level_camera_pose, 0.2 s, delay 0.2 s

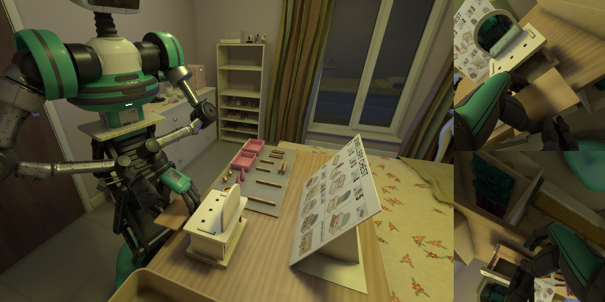R -222 513 562, 84 0 -54, 1 100 1, 24, tips 15 27 124, 24 66 125, 6 66 125, -10 40 66, -21 39 60. L -162 508 563, 0 100 1, -92 0 39, 83, tips 16 2 125, 21 -96 126, 4 -96 125, -12 -96 122, -27 -94 107. Base. Camera 575, 0 46 89, 100 1 0
R444628390584500446501600501024t500500500i500500500m500500500r500500500l500500500 L460627391500600501408500539083t500500500i500500500m500500500r500500500l500500500 B500500500

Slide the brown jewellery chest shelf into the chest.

R447628389584499446502600502024r499500500 L460627391500600501408500539069t498484501i500509501m500505500r501502500
